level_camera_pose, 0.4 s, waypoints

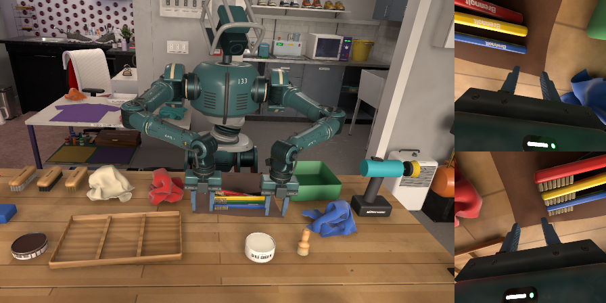R -46 582 820, 0 100 0, 100 0 3, 44. L 185 583 815, 0 100 0, 100 0 3, 43. Base. Camera 604, 2 43 90, 100 -6 0
R489645455500600500600500503044 L546646454500600500600500503043 B500500500

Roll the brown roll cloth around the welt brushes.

R488647455500600500600500503044 L546647454500600500600500503043
